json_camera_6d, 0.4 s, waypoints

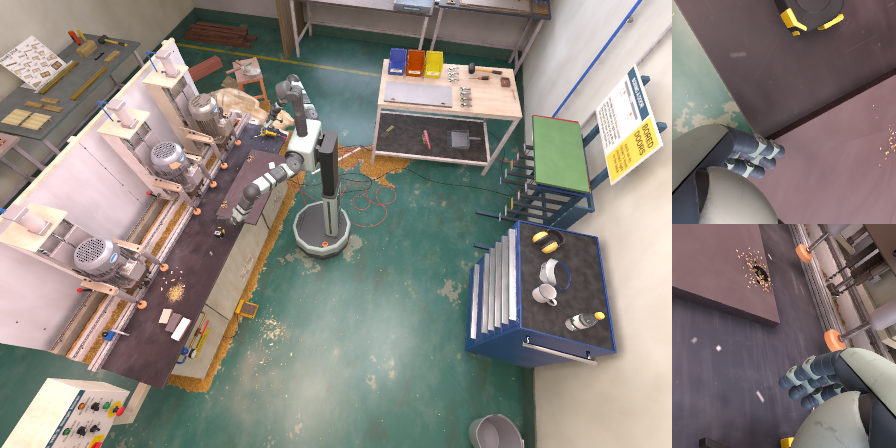R -523 -722 2411, 2 50 86, -88 42 -23, 70, tips 13 -2 104, 17 80 105, 3 81 105, -10 81 102. L -653 -67 1998, -18 -70 69, -2 -70 -72, 81, tips 13 11 103, 18 -89 104, 3 -90 106, -10 -90 102. Base. Camera 1803, -2 -50 -87
{"right": {"position": [-0.523, -0.722, 2.411], "rotation": [0.477, 0.756, -0.448, -0.879, 0.419, -0.228], "gripper": 0.070, "thumb": [0.013, -0.002, 0.104], "index": [0.017, 0.080, 0.105], "middle": [0.003, 0.081, 0.105], "ring": [-0.010, 0.081, 0.102]}, "left": {"position": [-0.653, -0.067, 1.998], "rotation": [-0.984, 0.142, -0.109, -0.021, -0.697, -0.717], "gripper": 0.081, "thumb": [0.013, 0.011, 0.103], "index": [0.018, -0.089, 0.104], "middle": [0.003, -0.090, 0.106], "ring": [-0.010, -0.090, 0.102]}, "base": [0.000, 0.000, 0.000]}

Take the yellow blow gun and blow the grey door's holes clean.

{"right": {"position": [-0.519, -0.756, 2.429], "rotation": [0.913, 0.344, -0.219, -0.408, 0.794, -0.452], "gripper": 0.070, "thumb": [0.013, -0.002, 0.104], "index": [0.018, 0.080, 0.105], "middle": [0.003, 0.080, 0.105], "ring": [-0.010, 0.081, 0.102]}, "left": {"position": [-0.663, -0.070, 1.993], "rotation": [-0.965, 0.232, -0.125, -0.032, -0.575, -0.818], "gripper": 0.081, "thumb": [0.012, 0.010, 0.104], "index": [0.018, -0.089, 0.105], "middle": [0.004, -0.090, 0.106], "ring": [-0.010, -0.090, 0.103]}, "base": [0.000, -0.001, 0.000]}
